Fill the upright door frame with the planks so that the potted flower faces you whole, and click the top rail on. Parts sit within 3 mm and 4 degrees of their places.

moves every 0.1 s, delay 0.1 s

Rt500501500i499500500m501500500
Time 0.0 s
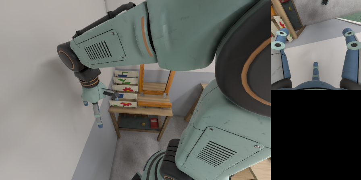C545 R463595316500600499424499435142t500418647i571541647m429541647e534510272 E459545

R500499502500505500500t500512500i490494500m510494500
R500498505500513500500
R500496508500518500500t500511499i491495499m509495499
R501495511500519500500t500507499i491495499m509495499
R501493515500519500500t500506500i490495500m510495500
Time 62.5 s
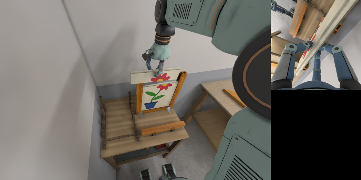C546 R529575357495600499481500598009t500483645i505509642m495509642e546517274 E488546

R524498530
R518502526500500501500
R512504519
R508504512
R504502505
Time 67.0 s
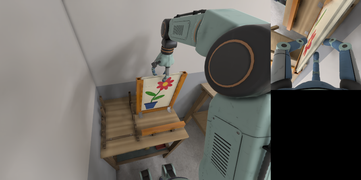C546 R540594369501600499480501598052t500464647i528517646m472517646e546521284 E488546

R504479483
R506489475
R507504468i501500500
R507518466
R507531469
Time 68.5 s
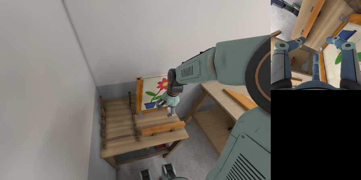C546 R547635333500600500480500598061t500461647i534519647m467519647e548514269 E488546

R502546487
R502539490
R502532493
R501523496
R500516497
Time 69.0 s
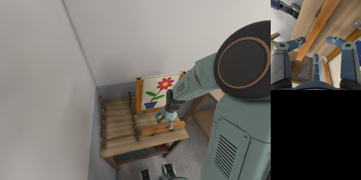C546 R549657327500600500480500598061t500461647i534519647m467519647e548521282 E488546

R500508499
R500502500
hold
hold
R500505499
R500511499
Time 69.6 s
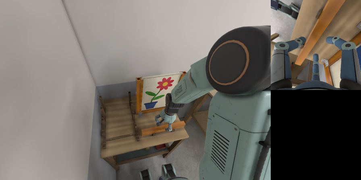C546 R549662326500600500480500598061t500461647i534519647m467519647e548523286 E488546

R500516499
R500519499
R500518499
R500515500t500506500i495497500m506497500
R500512500t500512500i489494500m511494500
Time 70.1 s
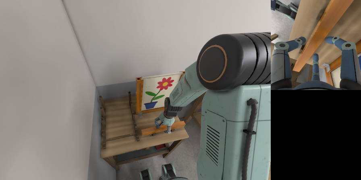C546 R549671326500600500480500598061t500462647i534519647m467519647e548528294 E488546

R500508500t500513500m511494500
R500504500t500513500i489494500m511494500
Rt500504498i496498498m504497498
Rt500517491i479487488m521487487
Rt500531481i464478472m536478471
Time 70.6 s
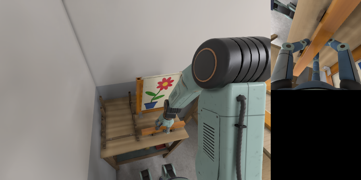C546 R549674326500600500480500598038t500473647i523515647m478514647e548530296 E488546

Rt500538475i461475465m539475464
Rt500539475i473476475m527476475
Rt500542472i481475480m520475480
Rt500539475i481474480m519474480
Ri482473480m518473480
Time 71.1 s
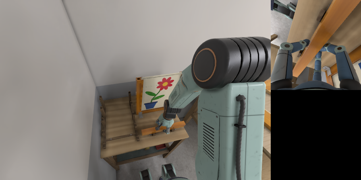C546 R549674326500600500480500598020t500474646i506512640m494512640e548530296 E488546

hold
R500498500t500540474i483472479m517472479
R500491500
R500483500i484472480m516472480
R500472502t500540473i485472480m515471480
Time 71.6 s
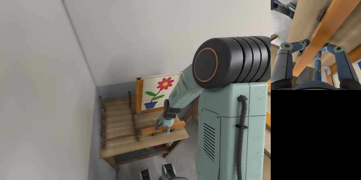C546 R549672326500600500480500598019t500473646i506512640m494512640e548529295 E488546

R500462504i486471481m514471481
R499455506
R498451509t500540475i475477472m525477472
R497452511
R497452513
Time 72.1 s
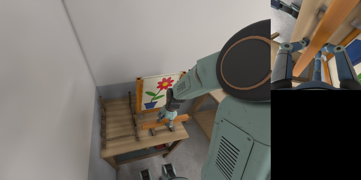C546 R548649329500600501480499598019t500473646i506512641m495512640e548517275 E488546

R498451514
R498452514499500501500
R497452515
R497453515
R497452516500501501500
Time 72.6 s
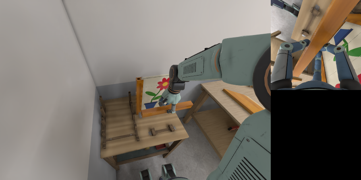C546 R547623337499600500480500598019t500474646i506512640m495512640e548513264 E488546

R497452515
R497453516500500501500
R496453517
R496454518
R496455520500500501500
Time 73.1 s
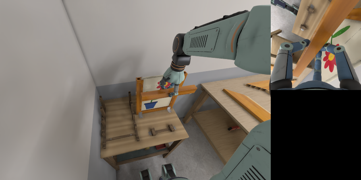C546 R545596345497600500481500598019t500474646i506512640m495512640e548512262 E488546

R495457523
R495461526499500501500
R493472530
R493481534500500501500
R493491533m524475473
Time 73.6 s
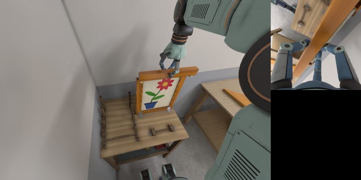C546 R542576360496600499480500598019t500474646i506512640m495512640e548517276 E488546

R494499529
R495503521
R497503513
R499501506
R500500502
